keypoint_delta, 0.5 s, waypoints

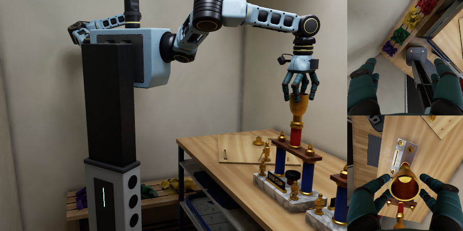R 406 192 1049, 0 100 -1, 83 0 56, 58, tips 19 -37 130, 19 37 131, -19 37 131, -19 -36 131. L -202 115 1785, 0 100 0, 85 0 -53, 112, tips 19 66 131, 19 -66 131, -19 -66 131, -19 66 131. Base. Camera 534, 0 23 97, 100 1 0

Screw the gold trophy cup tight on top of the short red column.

R500499499576501464424500540t500500500i500500500m500501500r500499500 L500500500 B500500500
